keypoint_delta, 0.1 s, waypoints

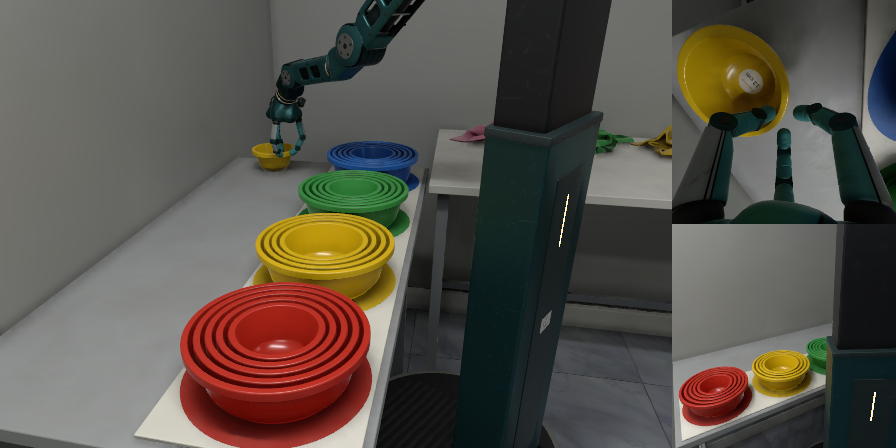R -152 428 1494, -5 100 7, 53 9 -85, 26, tips 0 -21 153, 19 11 152, -18 11 152. Base. Camera 495, 0 40 91, 100 1 0

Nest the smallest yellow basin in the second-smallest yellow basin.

R500510499507501491494499510t500507500i495496500m505497500 B500500501
